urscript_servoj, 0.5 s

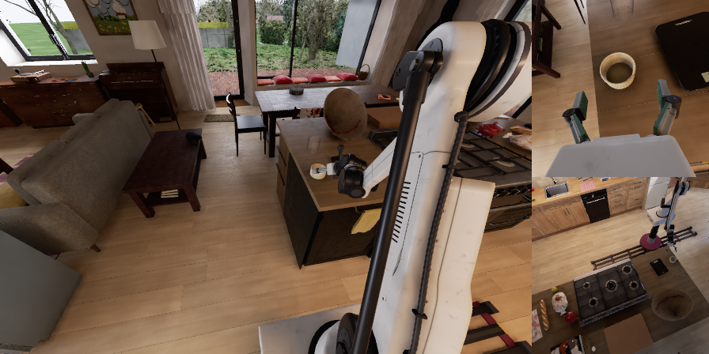R joints 25 39 154 20 48 151, 718 -248 88, 71 -4 -70, -6 -100 0, 118. Torso joints 411. Base. Head -10 42. Camera 62 186 694, 73 -13 -67, -17 -99 0
servoj([0.4350, 0.6798, 2.6852, 0.3556, 0.8437, 2.6313])
rq_move(16)
set_torso([0.411])
set_base([0.000, 0.000, 0.0000])
set_head([-0.1732, 0.7338])

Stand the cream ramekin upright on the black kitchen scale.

servoj([0.3927, 0.8265, 2.6662, 0.3201, 0.8300, 2.6852])
rq_move(24)
